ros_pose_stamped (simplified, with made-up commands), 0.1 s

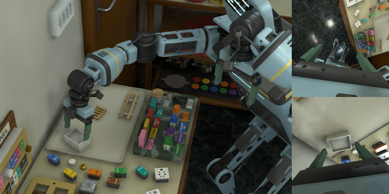R 730 -255 70, 17 7 -98, -35 94 1, 89. L 399 159 434, 0 0 -100, 22 -98 1, 110. Base. Camera 1148 894 1255, -40 -65 -64, -86 50 3
right_pose: {position: {x: 0.7299, y: -0.2554, z: 0.0701}, orientation: {x: -0.176, y: 0.980, z: 0.020, w: 0.092}}
right_gripper: {position: 0.0887}
left_pose: {position: {x: 0.3990, y: 0.1593, z: 0.4338}, orientation: {x: 0.994, y: 0.108, z: 0.001, w: 0.003}}
left_gripper: {position: 0.1100}
base: {forward: 0.0000, left: 0.0000, turn_left: 0.000}

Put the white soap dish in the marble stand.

right_pose: {position: {x: 0.7309, y: -0.2562, z: 0.0686}, orientation: {x: -0.180, y: 0.979, z: 0.018, w: 0.095}}
left_pose: {position: {x: 0.3989, y: 0.1593, z: 0.4338}, orientation: {x: 0.994, y: 0.108, z: 0.001, w: 0.003}}
base: {forward: 0.0001, left: 0.0000, turn_left: 0.000}
